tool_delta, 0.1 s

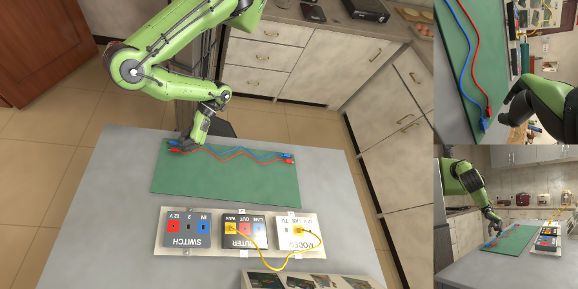R -49 621 361, -73 68 -7, 16 8 -98, 11, tips 15 28 124, 15 66 125, 7 44 74, -10 40 66. Base. Camera 1538, 11 86 50, 99 -12 0

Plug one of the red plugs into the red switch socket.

R500500501500500500501t500500500i499500500m500500499r500500499 B500500500
